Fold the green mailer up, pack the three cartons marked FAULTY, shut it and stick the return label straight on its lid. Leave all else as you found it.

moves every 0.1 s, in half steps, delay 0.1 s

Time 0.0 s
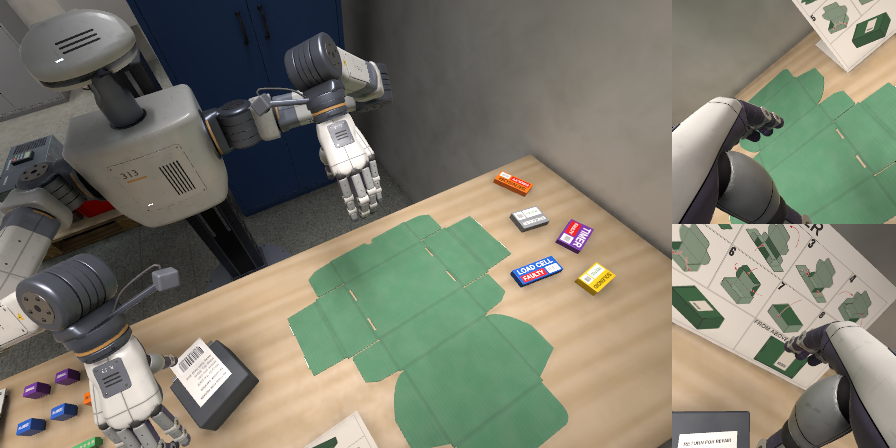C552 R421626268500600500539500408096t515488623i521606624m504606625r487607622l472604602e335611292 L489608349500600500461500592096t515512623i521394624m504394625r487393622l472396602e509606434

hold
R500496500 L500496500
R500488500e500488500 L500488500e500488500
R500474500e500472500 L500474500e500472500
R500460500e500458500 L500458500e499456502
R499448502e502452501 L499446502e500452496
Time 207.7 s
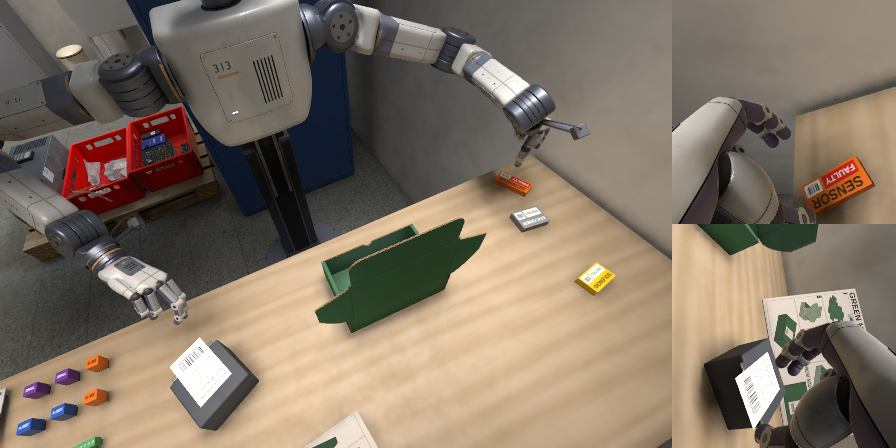C552 R395643309510585448596478483057t515511624i524582625m507583625r490540566l479539559e304574379 L608648409505600505430507429069t515495624i524412625m506411626r490460566l479461559e566605468

hold
L503542502500502500500
L507582504t500495500i500503500m500502499r500500499
L508608507500502500500t500499500i500501500m500500499r500499500
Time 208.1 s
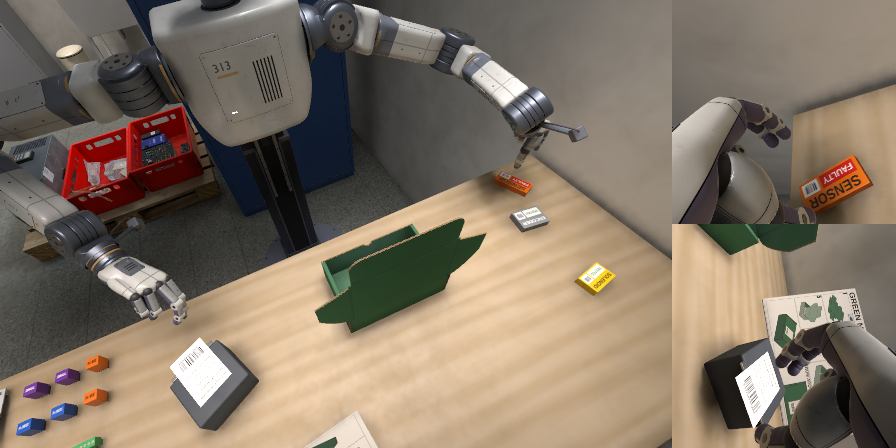C552 R395643309510585448596478483057t515511624i524582625m507583625r490540566l479539559e304574379 L609652409505600505430507429069t515495624i524412625m506411625r490460566l479461559e565605468

L508600507500502500500t500495500i500503500m500502500r500500499
L506584506t500501500i500499500m500500501r500500501
L502568504
L502550501i500499500
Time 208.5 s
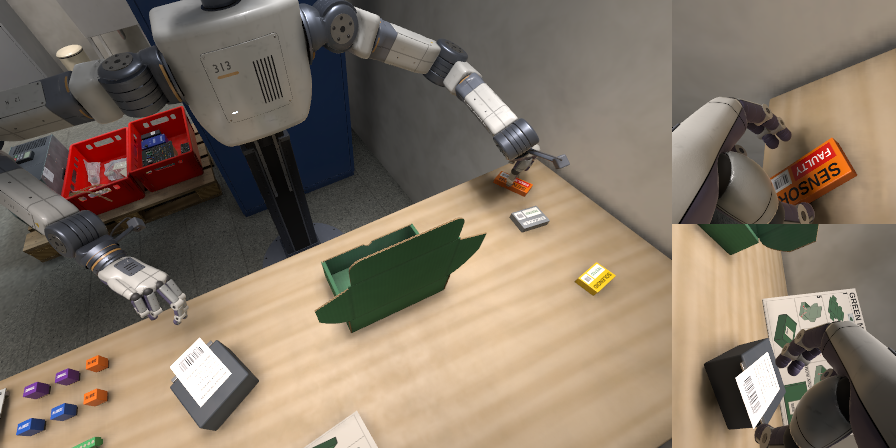C552 R395643308510585448596478483057t515511624i524582625m507583625r490540566l479539559e304574379 L610670410504600505429507430064t515492624i524413625m506413625r490460566l479461559e562613468

L502536501e496510495
L502522501
hold
hold
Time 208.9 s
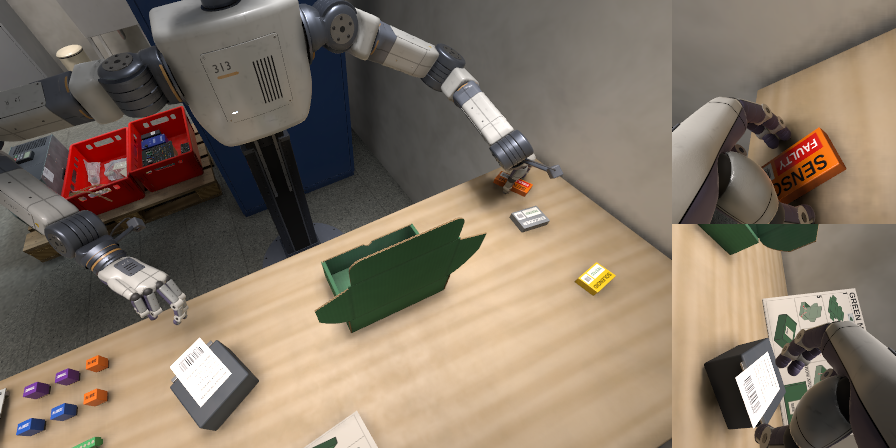C552 R395643308510585448596478483057t515511624i524582625m507583625r490540566l479539559e304574379 L610676410505600505429507430066t515493624i524413625m506412626r490460567l479461559e561615467

hold
Lt500495500i500505500m500505500
hold
Li500505500m500505500
Lt500496500i500505500m500505500
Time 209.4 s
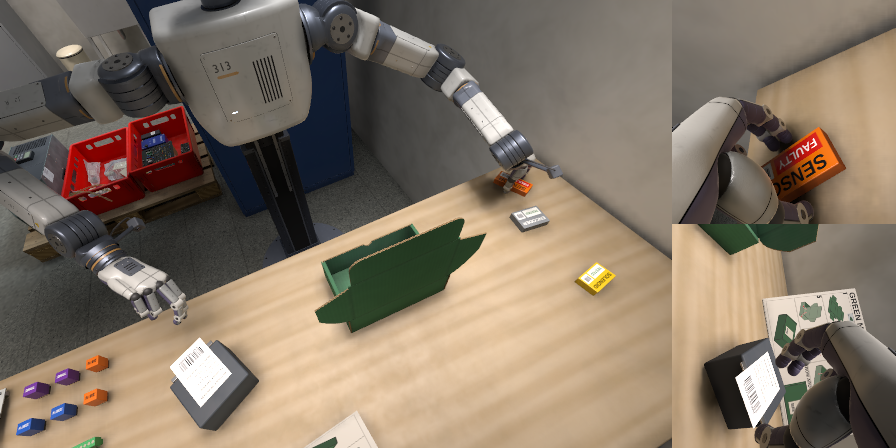C552 R395643308510585448596478483057t515511624i524582625m507583625r490540566l479539559e304574379 L610676410505600505429507430057t515489624i524417625m506417626r490460567l479461559e560616467

Lt500496500i500505500m500506500
Lt500496500i500505500m500506500
Lt500496500i500505500m500506500
Lt500496500i500505500m500506500
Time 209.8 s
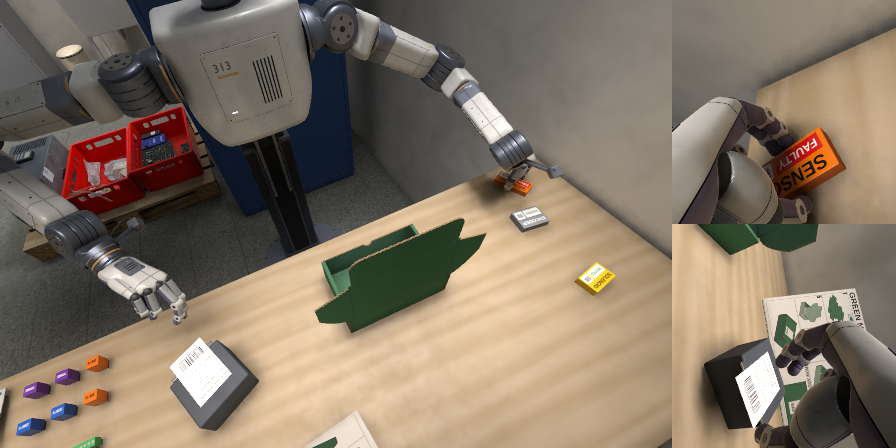C552 R395643308510585448596478483057t515511624i524582625m507583625r490540566l479539559e304574379 L610676410505600505429507430047t515485624i524423625m506423626r490460567l479461559e560616467

Lt500496500i500505500m500506500
Lt500496500i500505500m500506499
Lt500501500i500505500m500501499
Lt500497500i500501500m500502499r500500499
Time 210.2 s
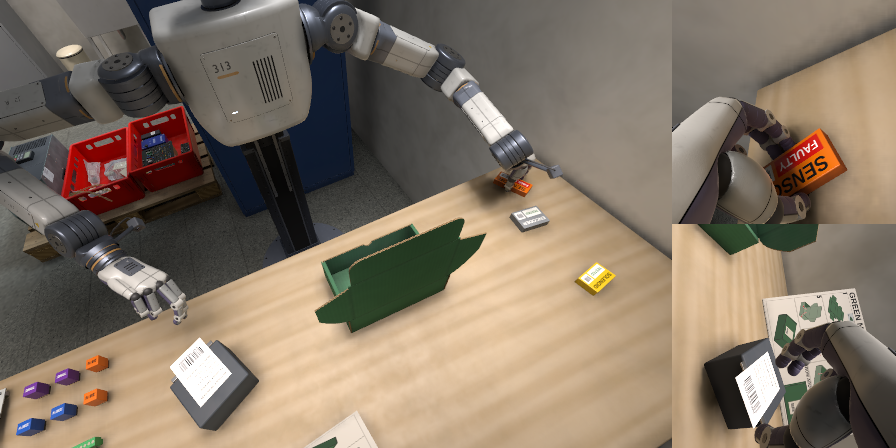C552 R395643309510585448596478483057t515511624i524582625m507583625r490540566l479539559e304574379 L610676410505600505429507430039t515483625i524428626m506429626r490460567l479461559e560616467

Lt500492499i500501500m500504499r500500498l500499499
Lt501486498i500503499m500506499r500500497l501500497
Li499505499r500500497l501500497
Lt501487498i499507499m500508498r500500497l501500497
Lr500500497l500500497
Lr500500497
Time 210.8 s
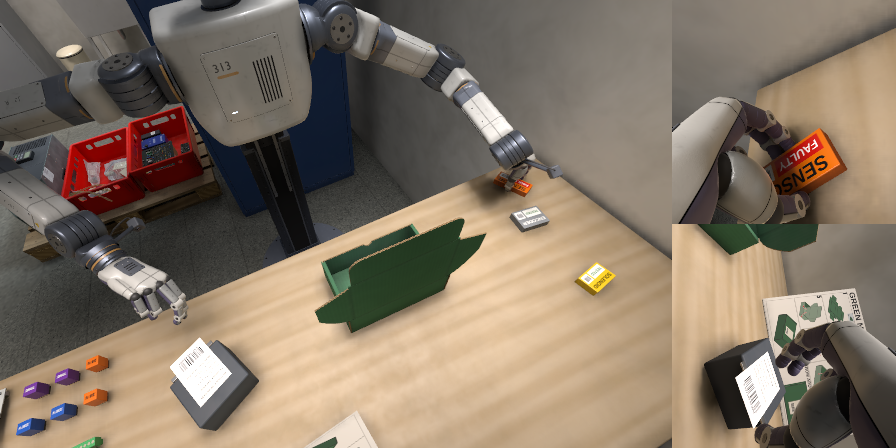C552 R395643308510585448596478483057t515511624i524582625m507583625r490540566l479539559e304574379 L610676410505600505429507430037t515481625i523429626m506429626r490460563l479461556e560616467

Lm500507498r500500497l500500498
Lr500500497l500499498
hold
hold
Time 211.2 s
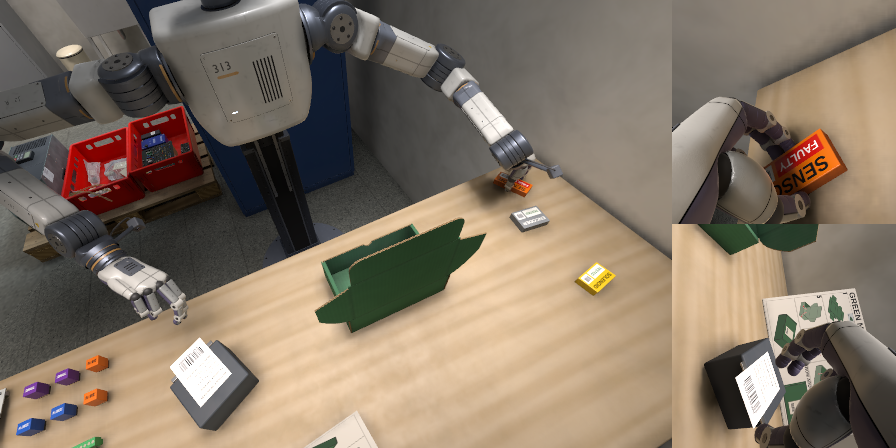C552 R395643308510585448596478483057t515511624i524582625m507583625r490540566l479539559e304574379 L610676410505600505429507430037t515482625i523429626m506430626r491460559l479460553e560616467

Lr499499498l500499499
hold
L500496500
L500482500r500498499l500499499
L500458500
L500424500
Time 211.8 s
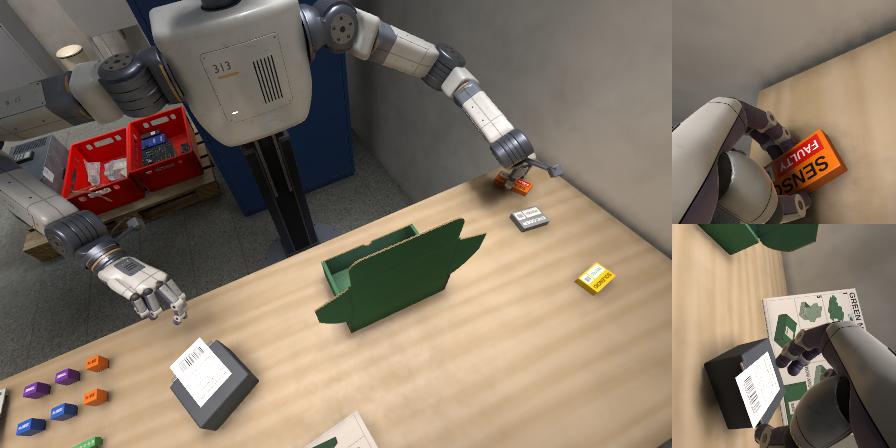C552 R395643308510585448596478483057t515511624i524582625m507583625r490540566l479539559e304574379 L610674410505600505429507430037t515482625i523429626m506430626r490458556l478459551e561615467

L497398498500504500500
L486400489500516500500
L469424477500532500500
L450458463500552500500e512452528
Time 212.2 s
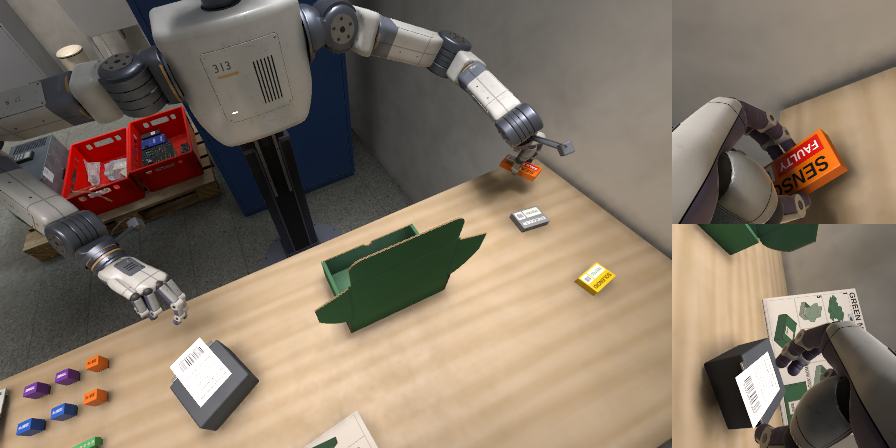C552 R395643309510585448596478483057t515511624i524582625m507583625r490540566l479539559e304574379 L609657409505600505425507435037t515482625i524429626m506430626r490458556l478458551e564608470

L437482454500568500500
L428494448500576500500
L427496447499576502500
L429496447499576502500
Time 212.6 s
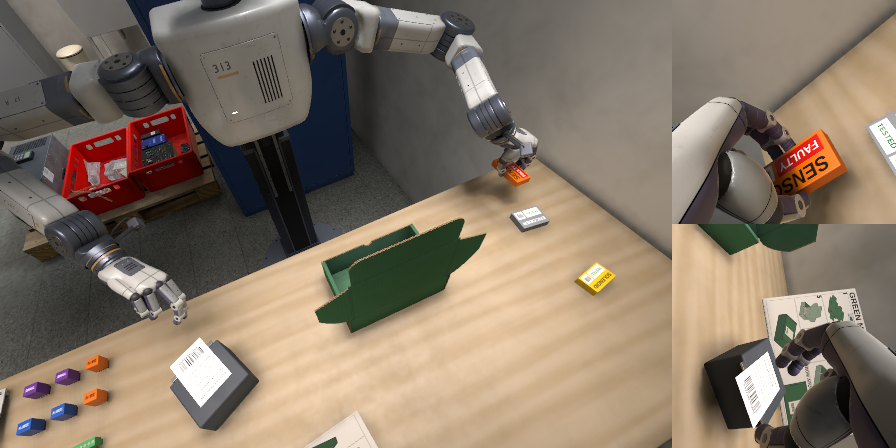C552 R395643308510585448596478483057t515511624i524582625m507583625r490540566l479539559e304574379 L597653400507600502404508473037t515482625i524429626m507430626r490458556l478458551e565599475

L428496446499578502500
L428496446500578500500
L429494447500576500500
L429496447500576500500
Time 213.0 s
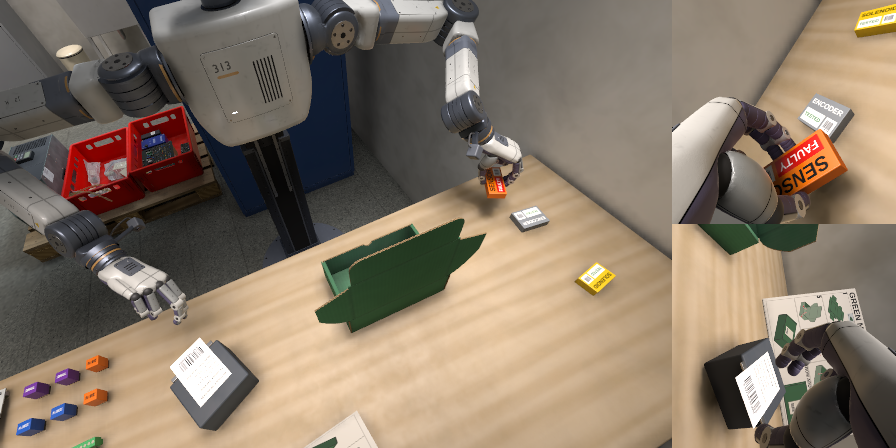C552 R395643308510585448596478483057t515511624i524582625m507583625r490540566l479539559e304574379 L583652390507600499403507523037t515482625i524429626m507430626r490458556l478458551e567591478

L429496447499576502500
L429496447499578502500
L431494448499576502500
L430494445499578502500
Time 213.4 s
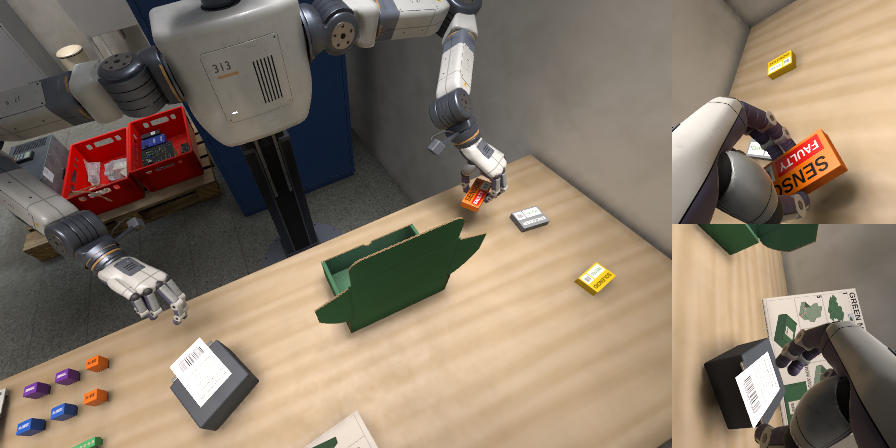C552 R395643308510585448596478483057t515511624i524582625m507583625r490540566l479539559e304574379 L569652380505600496426507567037t515482625i524429626m507430626r490458556l478458551e567586478

L431494443499576502500
L431496443500576500500
L430496445497576501500
L430496445497578501500
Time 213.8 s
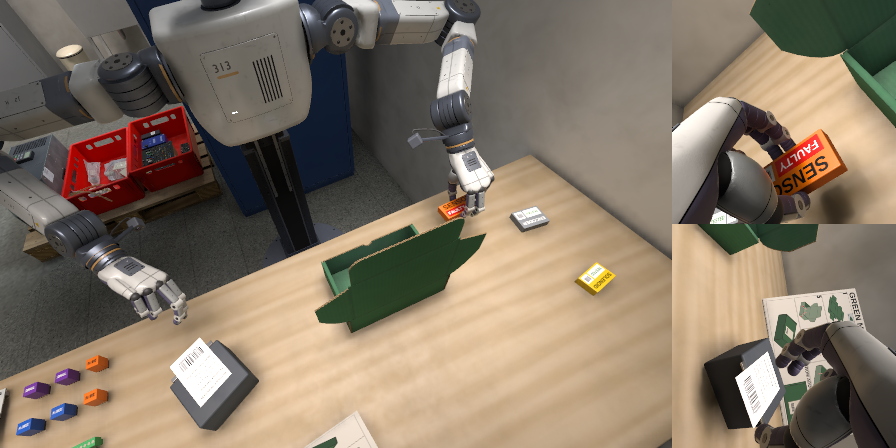C552 R395643309510585448596478483057t515511624i524582625m507583625r490540566l479539559e304574379 L555651369503600494469506595037t515482625i524429626m507430626r490458556l478458551e567591476

L432496446499576502500
L430496445500576500500
L429496444500578500500
L430496445500578500500
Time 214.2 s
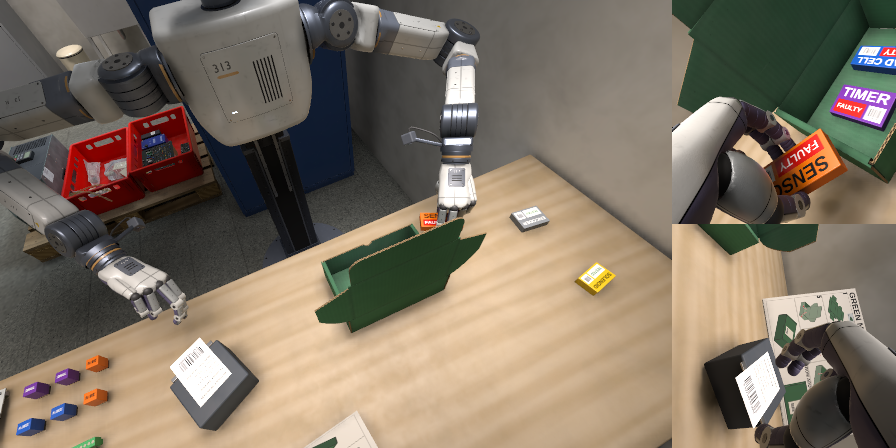C552 R395643309510585448596478483057t515511624i524582625m507583625r490540566l479539559e304574379 L542650359499600493518507598037t515482625i524429626m507430626r490458556l478458551e567601467

L429494444499578502500
L428494446500578500500
L429494447500578500500
L429494447500578500500t500487498m499506499r500499500
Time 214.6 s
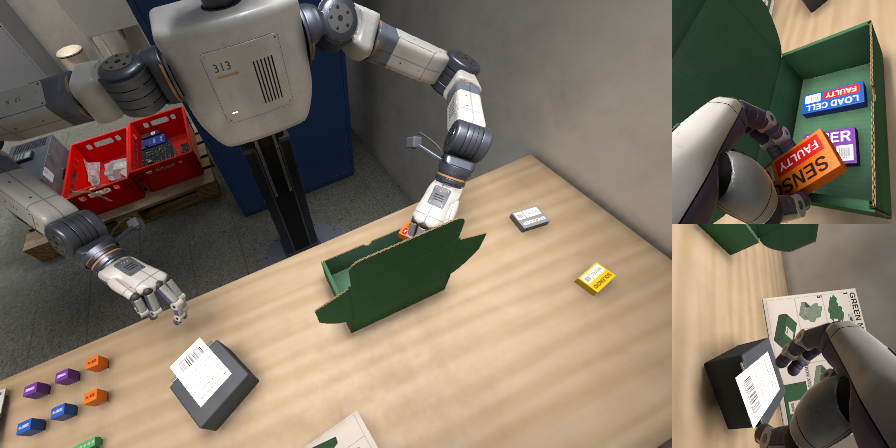C552 R395643309510585448596478483057t515511624i524582625m507583625r490540566l479539559e304574379 L528649349496600495564507576037t515482625i524429626m507430626r490458556l478458551e565612450

L433494449499572502500
L453496465498548499500
L479498485498522499500
hold
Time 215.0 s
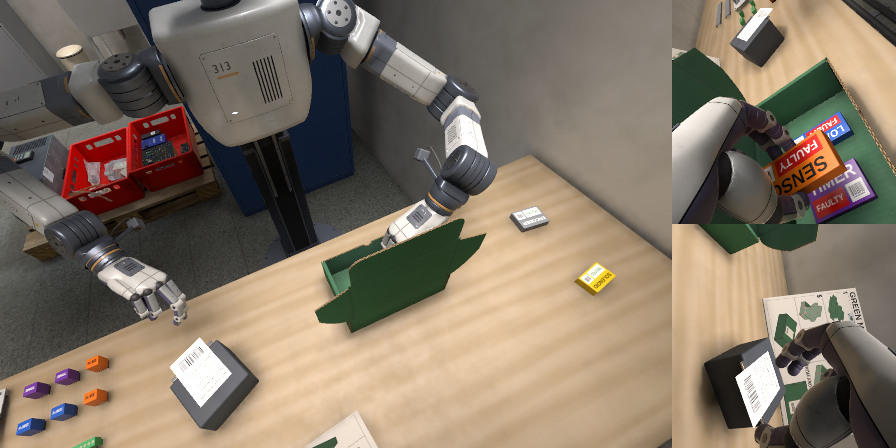C552 R395643308510585448596478483057t515511624i524582625m507583625r490540566l479539559e304574379 L517648340494600497589507545037t515482625i523429626m506430626r490457556l478458551e559617429

hold
hold
hold
L501500498
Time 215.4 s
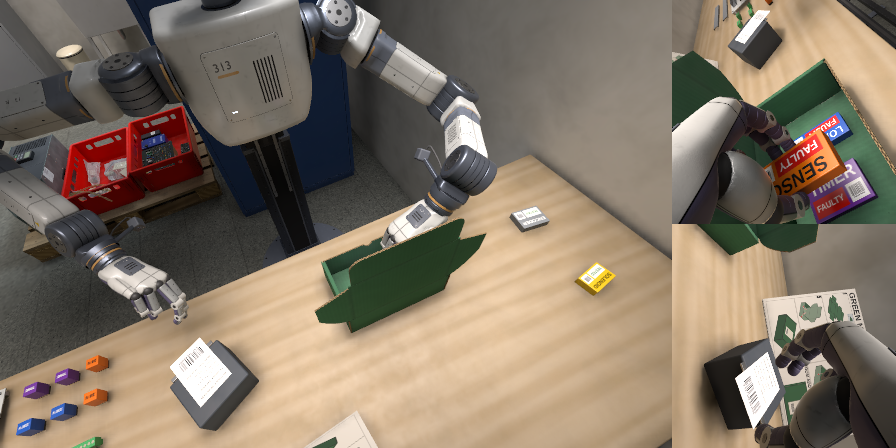C552 R395643309510585448596478483057t515511624i524582625m507583625r490540566l479539559e304574379 L517648341494600496589507544037t515482625i523429626m506430626r490457556l478458551e559617428

L501500498
hold
hold
hold
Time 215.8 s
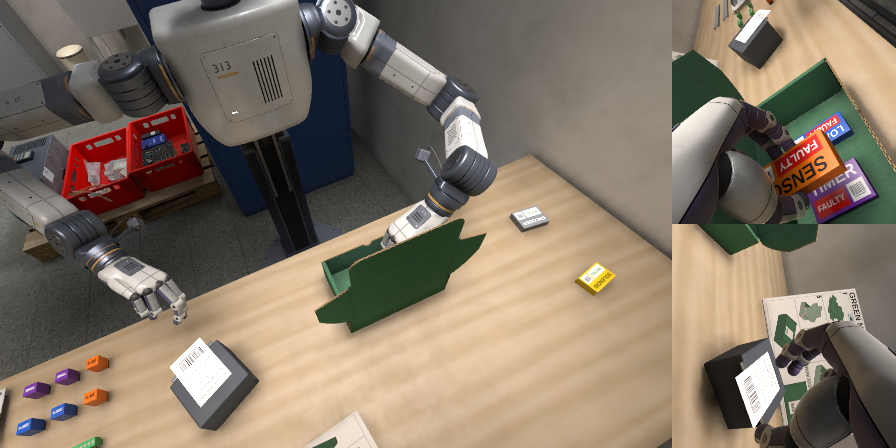C552 R395643309510585448596478483057t515511624i524582625m507583625r490540566l479539559e304574379 L517648340494600496589507545037t515482625i523429626m506430626r490457556l478458551e559617428

L497544498
L495586497
L496608500
L498594499
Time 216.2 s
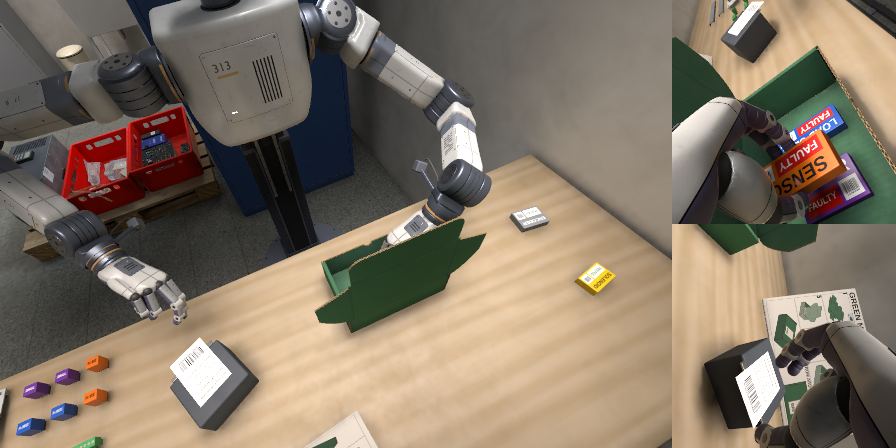C552 R395643309510585448596478483057t515511624i524582625m507583625r490540566l479539559e304574379 L516658340494600497589507545037t515482625i523429626m506430626r490457556l478458551e557620428

L500568500500500500500
L499546502
L500522500
hold
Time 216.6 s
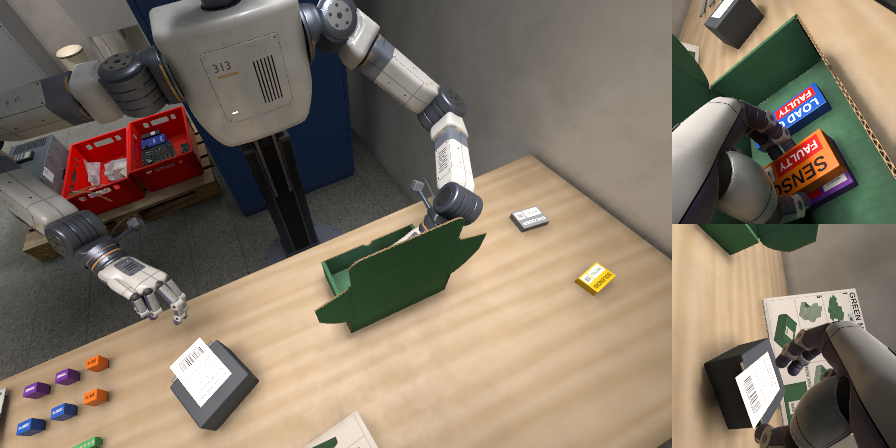C552 R395643308510585448596478483057t515511624i524582625m507583625r490540566l479539559e304574379 L516671340494600497589507545037t515482625i523429626m506430626r490457556l478458551e554625429

hold
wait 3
L501498503
hold
hold
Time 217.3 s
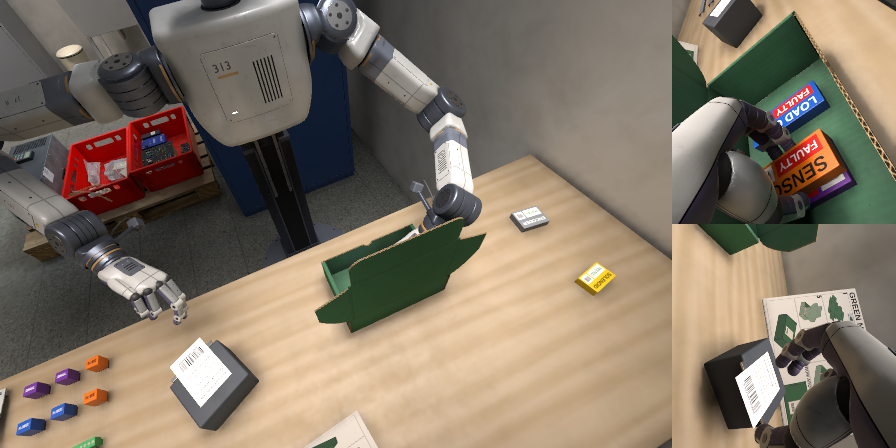C552 R395643308510585448596478483057t515511624i524582625m507583625r490540566l479539559e304574379 L516671340494600497589507545037t515482625i523429626m506430626r490457556l478458551e554625430

hold
Lt501490499i500505499m500505499
Lt500497500i500502500m500502500
Lt500501500i500499500m500499500
Lt500503500i500496500m500497500
